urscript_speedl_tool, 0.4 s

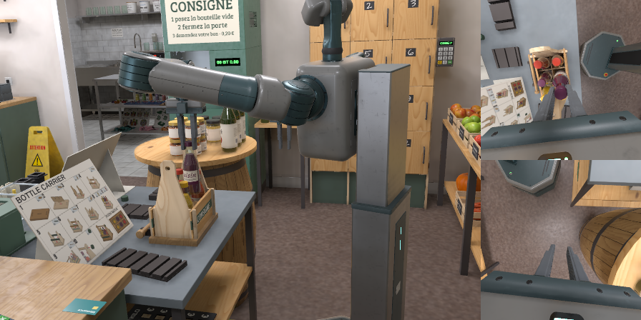R 184 570 2183, 0 100 0, -93 0 37, 30. L -197 403 1609, 0 100 0, 97 0 -23, 29. Base. Camera 724, -1 28 96, 100 5 0

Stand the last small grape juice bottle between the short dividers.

speedl(in_tool([-0.001, 0.000, 0.000, 0.00, 0.00, 0.00]), a=5) # right
rq_move(195) # right
speedl(in_tool([-0.001, -0.001, 0.004, 0.00, 0.00, 0.00]), a=5) # left
rq_move(217) # left
set_base([0.000, 0.000, 0.000])
